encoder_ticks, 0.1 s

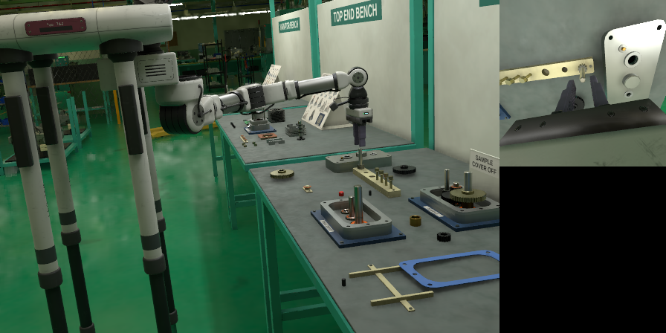R joints -54 89 83 69 93 97 160, 835 211 937, 0 0 -100, -8 100 0, 28. Torso joints 641. Base. Camera 219 -1480 1309, 13 96 -23, 98 -15 -9
1434,3062,2987,2837,3111,3146,3871,28,641,0,0,2048

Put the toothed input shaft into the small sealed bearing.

1433,3044,3001,2840,3123,3127,3870,28,641,0,0,2048
